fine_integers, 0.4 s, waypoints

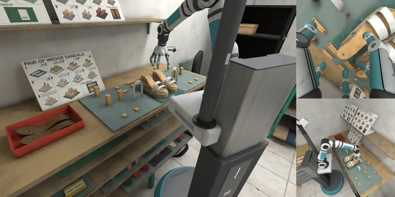R 603 53 175, 15 1 -99, -31 95 -4, 109, tips 0 -102 137, 73 -23 151, 25 34 146, -25 34 147, -64 -21 151. Base. Camera -402 577 543, 79 -35 -51, -39 -92 2
60341,5323,17541,-4804,29523,-182,10897,0,-10233,13727,7307,-2350,15087,2489,3425,14647,-2533,3449,14669,-6444,-2115,15106,0,0,0

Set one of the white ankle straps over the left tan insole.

60346,2674,17673,-635,29858,552,11429,0,-10949,13402,6456,-2064,15098,2502,3459,14655,-2485,3388,14651,-5774,-1886,14968,1,4,0
